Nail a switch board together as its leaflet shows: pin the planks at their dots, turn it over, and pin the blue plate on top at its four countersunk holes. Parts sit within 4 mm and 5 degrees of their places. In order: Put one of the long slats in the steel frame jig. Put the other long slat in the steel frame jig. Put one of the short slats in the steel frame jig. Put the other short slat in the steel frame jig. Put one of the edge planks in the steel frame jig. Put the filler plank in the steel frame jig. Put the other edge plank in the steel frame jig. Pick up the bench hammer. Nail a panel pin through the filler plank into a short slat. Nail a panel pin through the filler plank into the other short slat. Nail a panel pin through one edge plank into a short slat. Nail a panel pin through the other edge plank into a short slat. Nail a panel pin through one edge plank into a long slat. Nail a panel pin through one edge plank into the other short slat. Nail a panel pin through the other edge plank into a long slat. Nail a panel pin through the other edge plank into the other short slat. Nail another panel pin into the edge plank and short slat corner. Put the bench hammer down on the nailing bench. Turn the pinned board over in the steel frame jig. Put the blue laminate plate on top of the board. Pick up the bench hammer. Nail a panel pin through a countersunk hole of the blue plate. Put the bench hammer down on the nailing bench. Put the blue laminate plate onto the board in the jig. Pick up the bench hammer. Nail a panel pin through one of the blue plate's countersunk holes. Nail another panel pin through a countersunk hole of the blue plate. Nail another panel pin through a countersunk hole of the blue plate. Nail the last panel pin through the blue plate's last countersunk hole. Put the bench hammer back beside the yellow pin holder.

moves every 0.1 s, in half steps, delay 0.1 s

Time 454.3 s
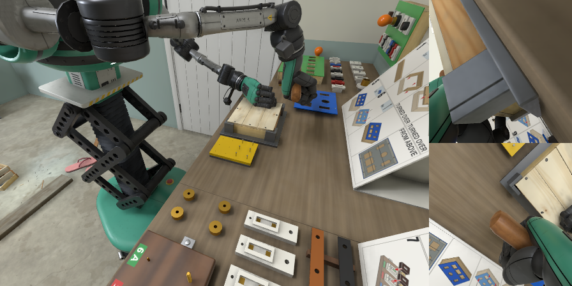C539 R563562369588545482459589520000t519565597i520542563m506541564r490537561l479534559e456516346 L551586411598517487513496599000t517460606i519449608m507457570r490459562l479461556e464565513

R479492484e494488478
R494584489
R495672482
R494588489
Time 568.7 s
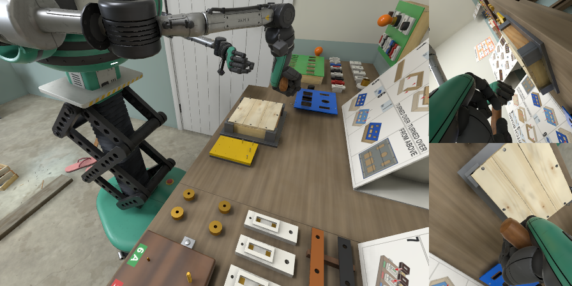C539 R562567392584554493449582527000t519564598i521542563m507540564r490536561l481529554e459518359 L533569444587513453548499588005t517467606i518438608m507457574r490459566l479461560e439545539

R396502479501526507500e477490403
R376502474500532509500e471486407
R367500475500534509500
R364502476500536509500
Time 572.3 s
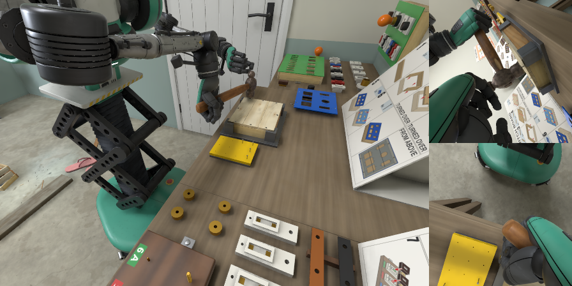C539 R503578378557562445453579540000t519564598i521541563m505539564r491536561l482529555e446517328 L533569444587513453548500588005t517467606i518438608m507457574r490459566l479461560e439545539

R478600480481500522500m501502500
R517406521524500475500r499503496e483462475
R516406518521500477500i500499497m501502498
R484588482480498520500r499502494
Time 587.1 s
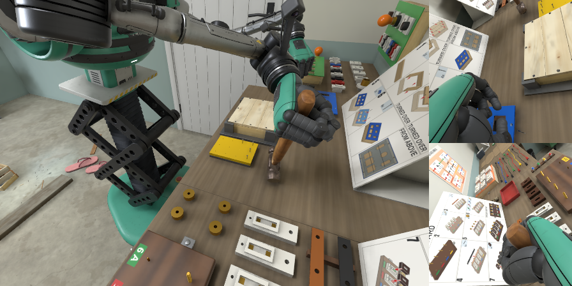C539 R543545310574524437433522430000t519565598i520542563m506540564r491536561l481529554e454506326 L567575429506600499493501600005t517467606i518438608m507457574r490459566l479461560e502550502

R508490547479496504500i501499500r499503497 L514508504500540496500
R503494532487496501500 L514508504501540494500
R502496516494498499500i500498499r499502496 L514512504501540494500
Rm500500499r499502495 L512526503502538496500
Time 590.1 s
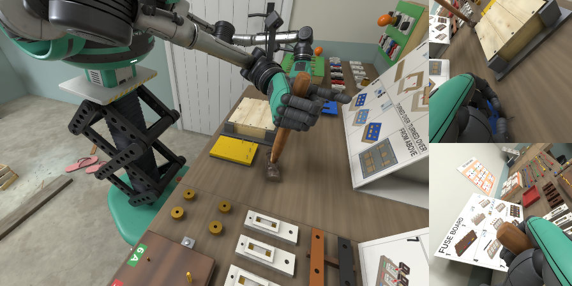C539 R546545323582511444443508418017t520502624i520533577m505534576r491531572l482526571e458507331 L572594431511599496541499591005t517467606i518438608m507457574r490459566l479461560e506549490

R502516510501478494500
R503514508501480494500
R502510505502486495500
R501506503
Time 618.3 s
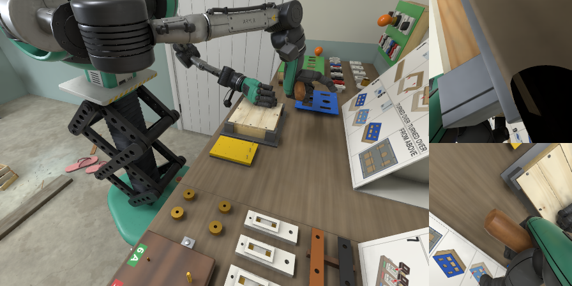C539 R564561371590542488461589521011t522514624i520541563m505539563r491536561l480535560e462517335 L551585412598517487512505599000t517460606i520449608m506456569r490459562l479460556e465573514

R467490481
R485512489
R489598484
R486662477e484568491
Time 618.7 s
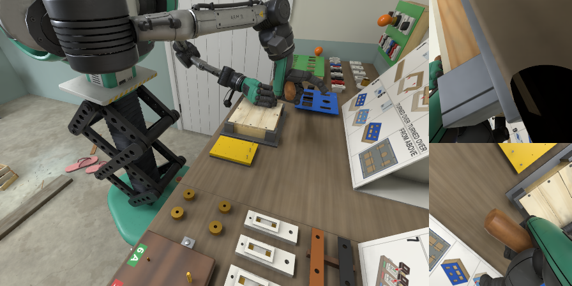C539 R558562368589543487459590515011t522514624i520541563m505539563r491536561l480535560e457515329 L551585412598517487512505599000t517460606i520449608m506456569r490459562l479460556e465573514

R493552490
R510382517i502502500m500501501r499503497
R512358523i503502501m500502502r499503496
R510442517i503503501m500503502r498502496
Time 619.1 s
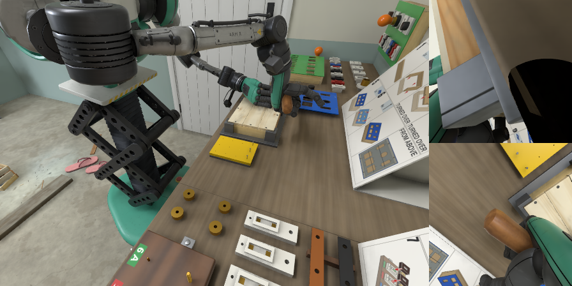C539 R558563367589543487459590515012t522514624i521542564m505540564r491537561l480535560e457518329 L552585412598517487513505599000t517460606i520449608m506456569r490459562l479460556e465573514

R537508520515502500500r498502495
R573512538528504495500i499500499m500501499r498502494
R586510548534506493500t500501500i497497498m500499497r498501493
R578508547531504494500
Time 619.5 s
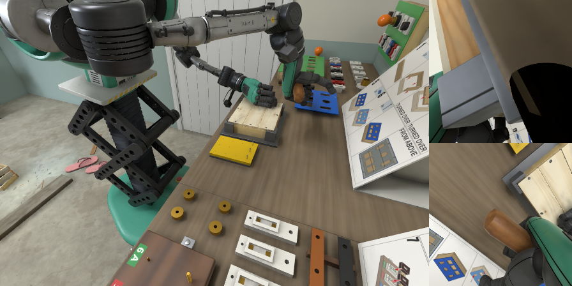C539 R567563373590543489461589525015t522513624i522544564m505542565r490536561l480535560e461518335 L552585412598517487512505599000t517460606i520449608m506456569r490459562l479460556e465573514

R560506537527502494500
R543504526521502496500m500498499r501503497
R522502514i501501500m500497499
Ri501502500r501503497
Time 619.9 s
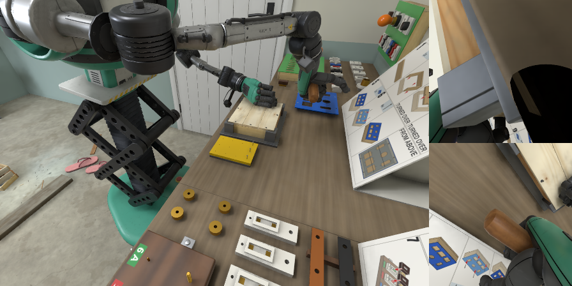C539 R579565380591541492464586537012t521513624i520541563m505540564r490536561l480535560e468521347 L552585412598517487512505599000t517460606i520449608m506456569r490459562l479460556e465573514

hold
Ri501502500m500501500r500502495
Ri500501499m500503500r499502494
Li500501500
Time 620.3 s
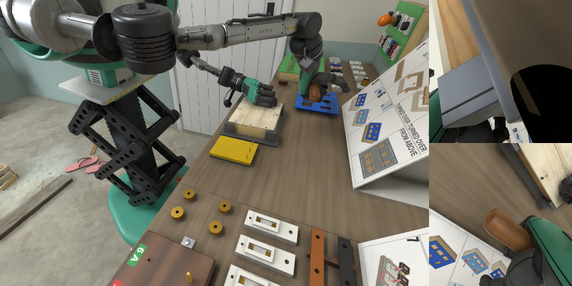C539 R579565380591541493464586537012t522513624i521543564m505539564r491537561l481535560e468522349 L552585412598517487512505599000t517460606i520449608m506456569r490459562l479460556e465573514

Lt500499500i500500501
Lt500501500i500499500
Lt500502500i500498500
Lt500503500i500497500
Lt501504500i500496500
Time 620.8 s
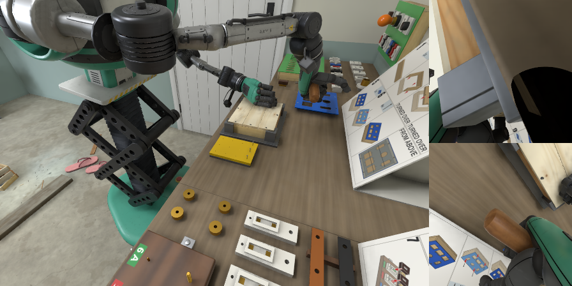C539 R579565380591541493464586537014t522513624i521543564m505541564r491536561l481535560e468522349 L552586412598517487512505599000t517461606i520448608m506456569r490459562l479460556e465573514

Lt501509501i499489500m500500502r500500501l500500501
Lt501510501i498488500m500500503r500500502l500500502
Lt501508501i498489500m500500504
Lt501505500i498494501r500500502l500500502
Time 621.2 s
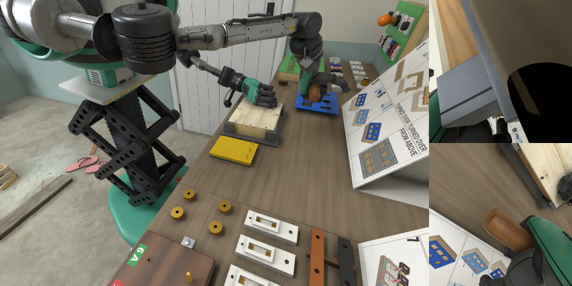C539 R579565380591541493464586537013t522513624i521543564m505541564r491536561l481535560e468522348 L552586412598517487512505599007t517469607i519439607m506456571r490459563l479460557e465573514

Lt501502499
Lt501500499i499501501r500500502
L498500499t501498499i500504500l500501501
L499496502i501505500m500500501
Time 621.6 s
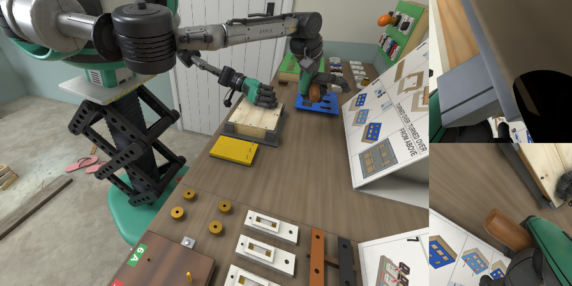C539 R579565380591541493464586537014t521513624i521543564m505541564r491536561l481535560e468522348 L552586412598518487512505599014t517474606i517433608m507456574r491459565l478460559e466573514

L488490503t501497499
L469484506500498496500
L456470516502492496500t500498500
L456450526504482495500t500498501
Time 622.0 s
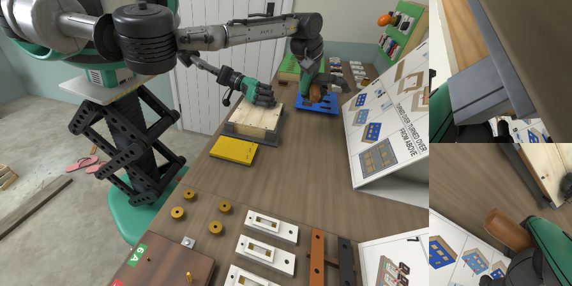C539 R580565380591541493464586537014t522513624i521543564m505541564r491536561l481535560e468522348 L549585412598517487512505599009t518471605i518438608m507456574r490459566l478461560e464573516

R497496501 L463440534505474493500t500498501
L472440534505472493500
L478452530504476495500
L486462522504482495500
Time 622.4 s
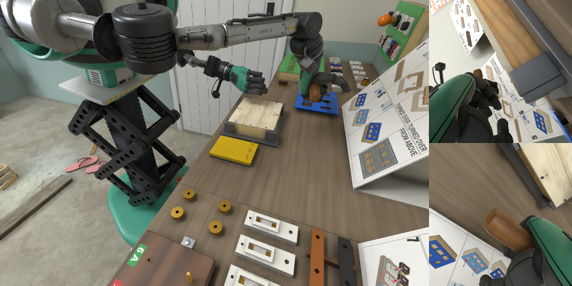C539 R579565380591541493464586537013t522513624i521543564m505541564r491536561l481535560e468522349 L542574419599514502498501600006t518468606i518438608m507456574r490459566l478461560e457573517

L492476514503488497500
L495488507
L497496501
hold
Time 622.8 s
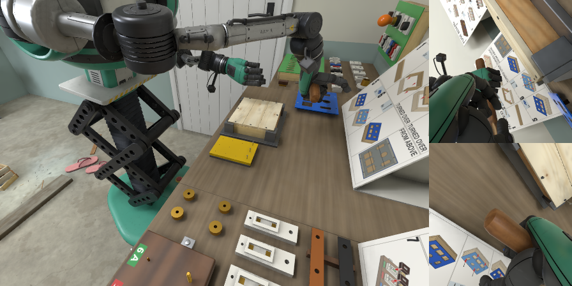C539 R580565380591541493464586537014t522513624i521543564m505541564r491536561l481535560e468522349 L540569423599512511489499599006t518468606i518438608m507456574r490459566l478461560e455574517

hold
R463482475503488499500e471492437
R426466450500476500500
R407460433499472502500i499498500m500499500r499502497
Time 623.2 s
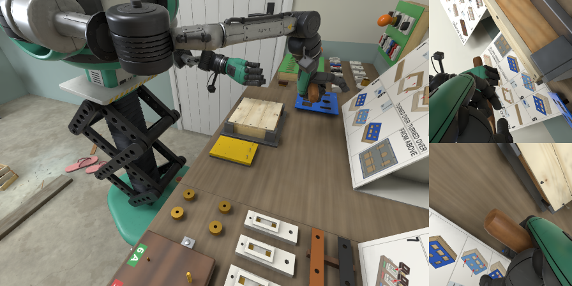C539 R576563377592540496463587534013t522513624i521543564m505541564r491536561l481535560e467521345 L540569423599512511489500599006t518468606i518438608m507456574r490459566l478461560e455574516

R417464444499474502500i499497499m500499499r498503496
R449476467i499496499m500499499r498502496
R481510488497494503500r498502495
R503632484462500507500i500499499m500500499r498502494
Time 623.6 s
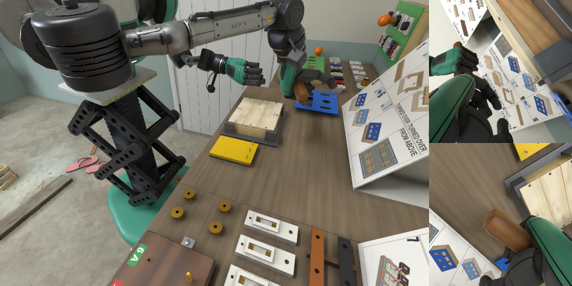C539 R562557368591540508460588525012t521512624i520540564m505540564r490537561l480535560e455519326 L540568422599512511489499599006t518468606i518438608m507456574r490459566l478461560e456574516

R507716475434500511500i501502499m500501499e539550561
R499570493482500505500e511512516
R495366515544500495500i501505500m500501500r501503496e475464463
R495444502514502497500i501505501m500502500e490484483
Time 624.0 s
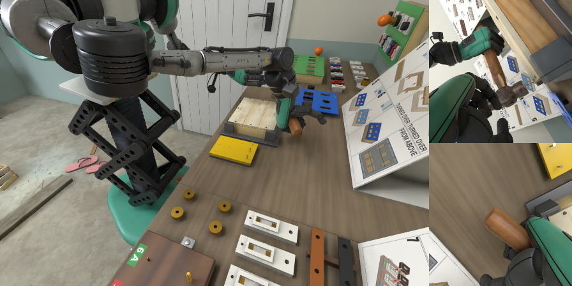C539 R563576366590544500457590508012t521513624i521541563m505540564r489537561l480535560e458525332 L540569423599512511489499599006t518468606i518438608m507456574r490459566l478461560e455574516

R497618486461498505500i500505501r502503495e524532539
R497564497489498506500i500502499m500501499r501502495e508520512
R502374516544500495500t499500500i499499498r500502494e473470462
R499444502514502497500i499496497m500499497r498501493e491482485
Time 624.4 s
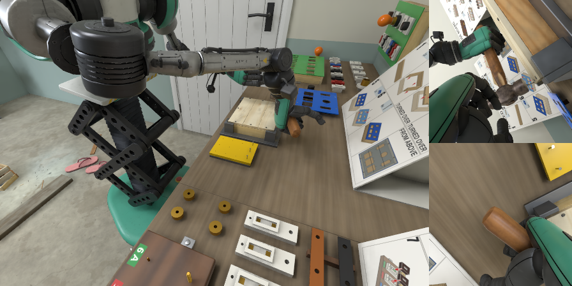C539 R563576366590543501457590509015t521513624i521546565m505541565r492537561l481536560e458525332 L540569423599512511489499599006t518468606i518438608m507456574r490459566l478461560e455575516

R496622485461500505500i500495499m500498499r497502497e527534542
R495562496487500505500i500494498r496502496e510520513
R499374517543500497500e475470463
R499446502513500499500i500499497r497502495e489482484
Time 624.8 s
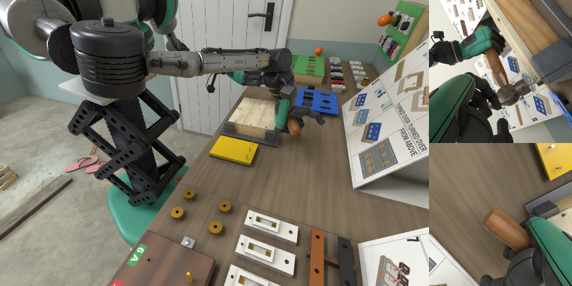C539 R563577366590543500457590509011t520513624i521539564m505539564r490537561l480535560e458525332 L540569423599512511489499599006t518468606i518438608m507456574r490459566l478461560e455575516

R497622486461498505500i501503498m500501499r498502494e525532542 L494496499
R495562496487500505500i500505501m500502499r499501493
R498356519548502495500
R496334514549502493500m500501500r502502497
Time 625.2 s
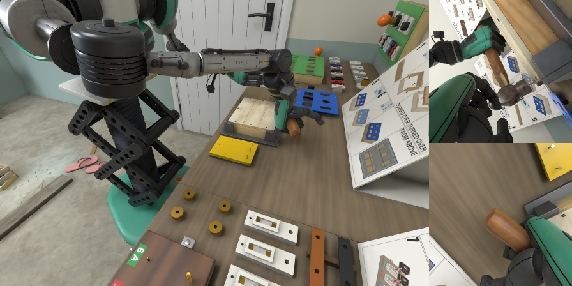C539 R563577366590544500456590509013t520513624i521541564m505540564r489537561l479535560e458525332 L540569423599512511489499599006t518468606i518438608m507456574r490459566l478461560e455575517

R499448513518500499500r503503496
R540524533505510502500i500500499r503503496
R588510564514524497500t499500500i500499498m500500499e565502592
R593494571520526498500r500502494
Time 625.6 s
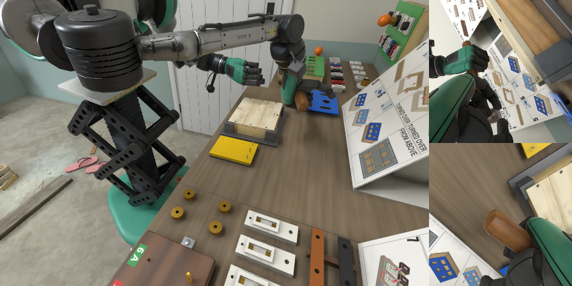C539 R568565371591541503460588525014t521513624i520543564m505540564r492537561l481536560e458521331 L539569422599512512488499599006t518468606i518438608m507456574r490459566l478461560e455574517

R567490556518522499500i500498497m500500498r498501493
R531490529513512499500
R507492510
Ri500501501m500500501r498502498
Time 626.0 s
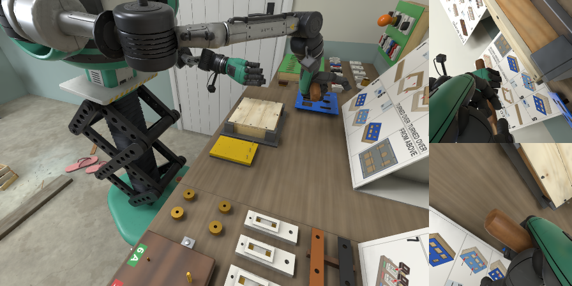C539 R580564381591540494464586536014t519512624i520541563m505540564r491536560l481536560e468521349 L540569423599512512488500599006t518468606i518438608m507456574r490459566l478461560e455574516

Ri500503502r498503497
Ri500504503r497503497
R482498490500492500500r497502495
R453502467490478502500i501501500m500501499r497502494
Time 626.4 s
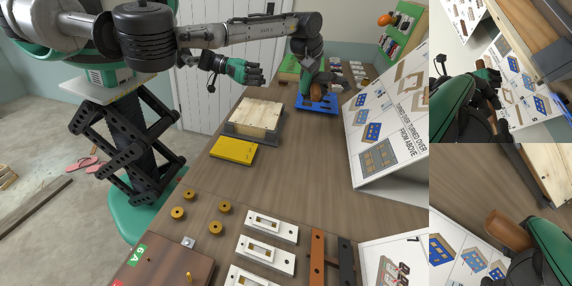C539 R580564380591540494464586536015t519512624i520544565m505540565r490537561l480536560e468521348 L540569423599512511489499599006t518468606i518438608m507456574r490459566l478461560e455574516

R433506449485466504500i500498498m500501498r498501493
R429504447484464506500
R445486467494472504500
R469454497512486503500i500498499m500499500r501502497e476484465
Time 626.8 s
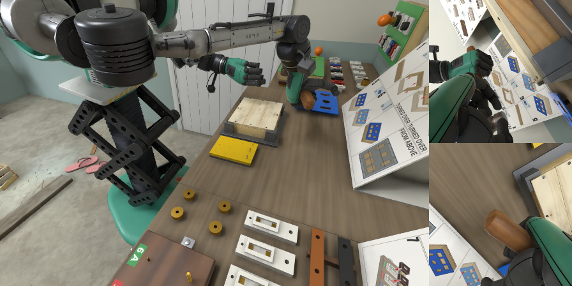C539 R567566372590542508457589515015t519511624i521543564m505541564r489537561l480535560e461521335 L540569423599512511489499599006t518468606i518438608m507456574r490459566l478461560e455574517

R495514491497496503500r502503496e497498497
R513662449450502504500i500498498r502503496e524540541
R510656452456502505500r502502495
R494446519523500501500i500500498m500501499r500502494
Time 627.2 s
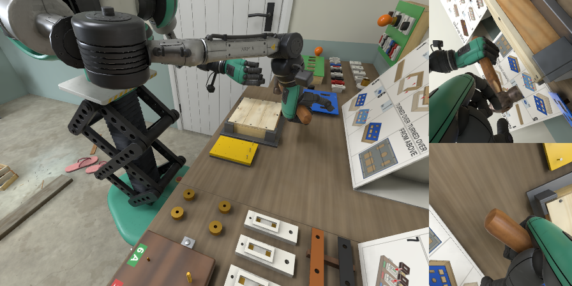C539 R567582366589545503455589497012t519513624i521541563m505540564r492537561l481535560e460522334 L539569423599512512488499599006t518468606i518438608m507456574r490459566l478461560e455574517

R488378532537500501500i500502498r498501492
R501552483480500500500e511512520
R502622466465500504500i500502501r497502497
R497450521523500501500i500503502r496503497
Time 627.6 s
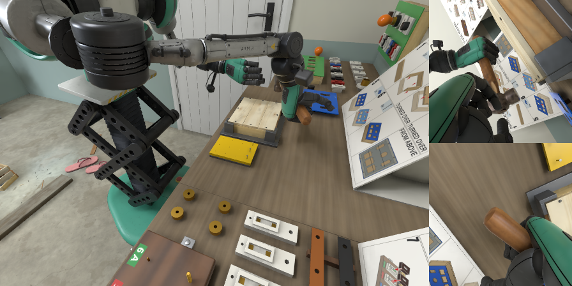C539 R566582366589545503455589497013t519513624i521541563m505540564r491536560l481535560e460523334 L539568423599511511488500599006t518468606i518438608m507456574r490459566l478461560e456574516

R495384533537500501500
R504554482480500500500e510512522
R500622465463500504500i500499498r499502494
R493448521522500501500t499500500i501498497r500501493
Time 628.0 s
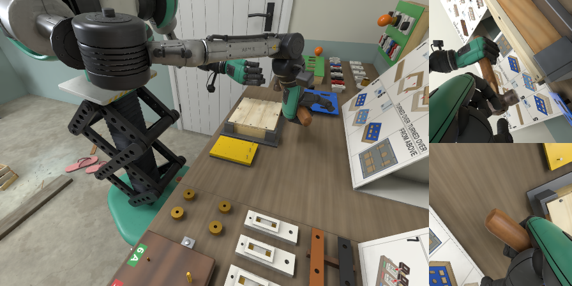C539 R566582366589545503455589498014t519513624i521544565m505540564r489537561l479535560e460523334 L539568423599512512488499599006t518468606i518438608m507456574r490459566l478461560e456574516

R492386534537500501500
R506556481480500500500i500498498r502502496
R503624464463498504500r502503496e518532530
R495450522522498501500i498499498m500500499r503503495e492484483
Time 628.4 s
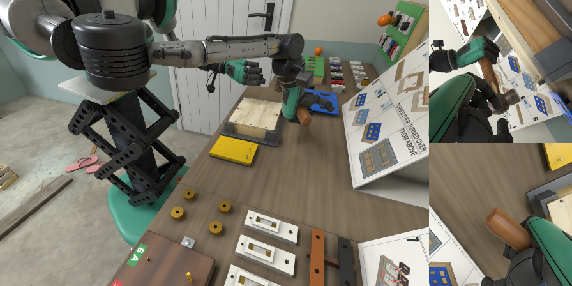C539 R566582365589545503455589498013t518512624i521541563m505540564r491537561l480535560e460523334 L539568423599512511488499599006t518468606i518438608m507456574r490459566l478461560e455574516

R492382534538500499500t499499500i498501499
R504554482480500500500i499502500r499502494
R500626465465500504500i500503500r497501493
R495452522521500503500e493488486
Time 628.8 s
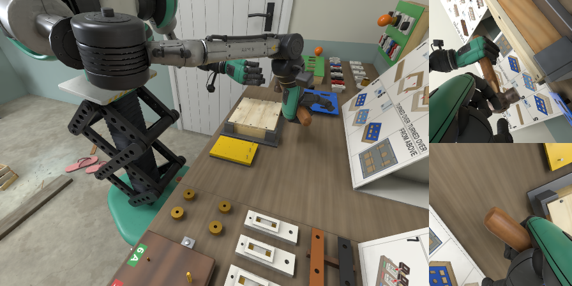C539 R566582365589545503455589497014t518512624i519542564m505540564r492537561l481535560e460523334 L539568423599512511488499599006t518468606i518438608m507456574r490459566l478461560e455574516

R494386534535500500500
R503556484480500500500
R500626465465500504500i502497499r499503497
R495450522523500501500t499500500i502496499r499503498e491486485
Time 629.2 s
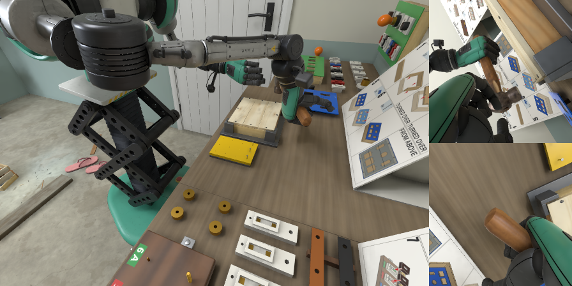C539 R566583365589545503455589497015t517511624i520543564m505540564r491536560l480535560e460523334 L539568423599512511488499599006t518468606i518438608m507456574r490459566l478461560e456574516

R494384534535500500500i503496498m500501500
R504554482478498499500r498502496
R502626466465498504500i500501499r498502495
R495454522523500501500i498504500m500500499r498501493
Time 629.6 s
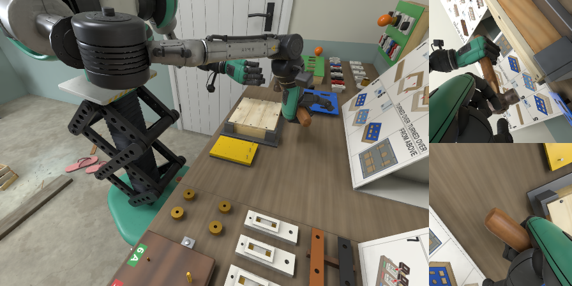C539 R566583365589545503455589497014t516511624i523539563m505541565r490537562l480535560e460522334 L539568423599512511488500599006t518468606i518438608m507456574r490459566l478461560e456574516

R494386534535500500500
R504556482480500500500i498504501r501502495e512510523
R502626466465498504500m500499498r502502495
R495450522522500501500i499502499
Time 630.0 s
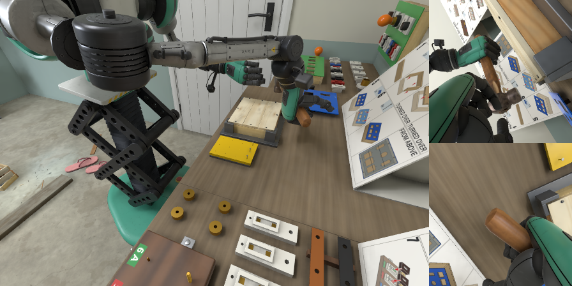C539 R566583365589545503455589498016t516511624i520543564m505540564r490537561l480535560e460523334 L539568423599512512488499599006t518468606i518438608m507456574r490459566l478461560e455574516

R491386535535500500500i500500498r501502494
R504556482480500500500i501498497m500500498
R502628466465498504500t499500500i502496497r499501493e519534532
R494452524521498503500e495486487
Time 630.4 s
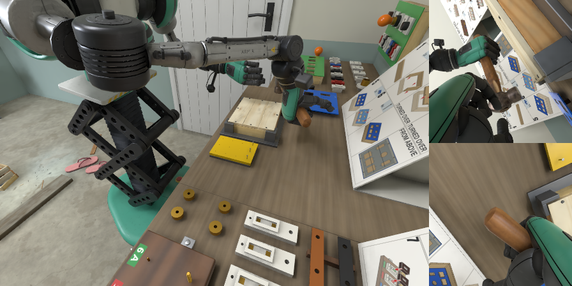C539 R566583365589545503455589498015t516511624i520543564m505539563r492536561l481535560e460523334 L539568423599512511488499599006t518468606i518438608m507456574r490459566l478461560e455574516

R490386537535500500500e485464469
R503556484480500500500e510516522
R500628465465498504500i499503502m500502502r498503498
R495454522523498501500i498505503m500503503r497503499
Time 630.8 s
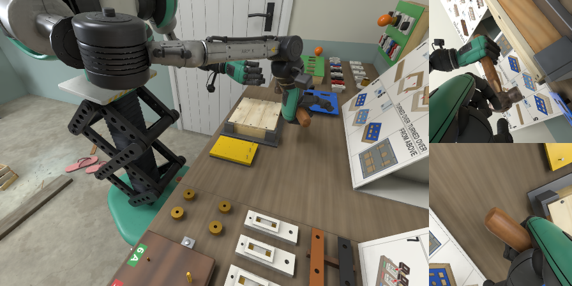C539 R566583365589545503455589498015t515510624i521540563m505539563r491536560l481535560e460523334 L539568423599512511488500599006t518468606i518438608m507456574r490459566l478461560e455574516

R493388536535500500500i498506502m500504503
R503556484478500499500m500503501r497503497e512514523
R501626468465498504500i501499498m500500498r498502495e519532532
R495452522523498501500t499500500i502496496m500497496r499501494e490488483
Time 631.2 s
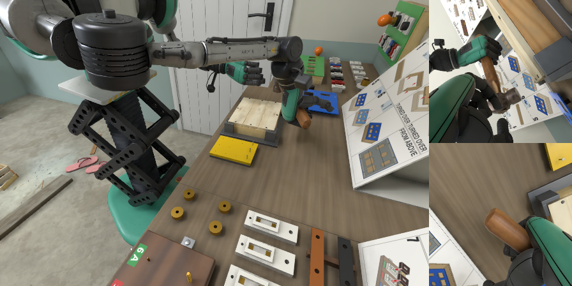C539 R566583365589545503455590497020t515509624i519546566m505543566r489537562l480535560e460523334 L539568423599512512488499599006t518468606i518438608m507456574r490459566l478461560e455574516

R493388536535500500500i502495497m500496496r502501496
R503556484478500499500i502494497m500495496r503502494
R501628468465500506500i502495497r503502493
R494454524523498503500i500498497m500499498e491490485
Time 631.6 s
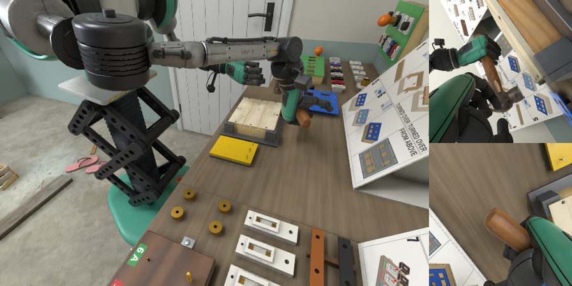C539 R566584365589545502456590497014t514509624i522539563m505538563r491537561l481535560e460523334 L539568423599512511488499599006t518468606i518438608m507456574r490459566l478461560e456574516

R487330555555498500500i498502499m500502500r500501492e477450457
R487392534533498499500i498506502m500506502r498501492
R512500516510510502500
R557520534515528500500i500505502r497503498
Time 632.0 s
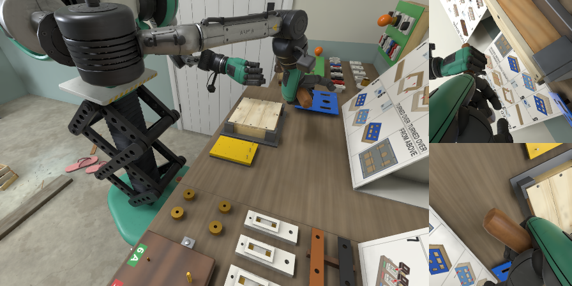C539 R565564372590542512456589516017t514509624i520541563m505540564r492536560l481535560e458519331 L539568423599512511489499599006t518468606i518438608m507456574r490459566l478461560e456574516

R580498552524538500500m500501500r496503499
R567490551524536500500m500498499r496504499
R538490534518524499500i500498499m500497498
R512492516i501496498m500496497r498502496
